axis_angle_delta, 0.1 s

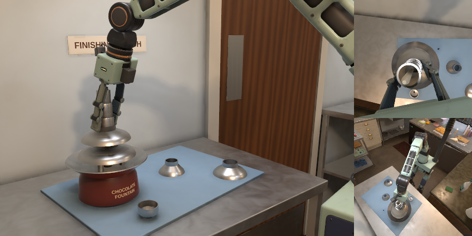R 676 187 226, 31 8 -95, 27 -96 1, 54. Base. Camera -83 669 444, 69 -69 -24, -71 -71 -1

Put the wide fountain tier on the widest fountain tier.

position: 0.0 -0.1 -0.1; gripper: 7.5
base: 0.0 0.0 0.0
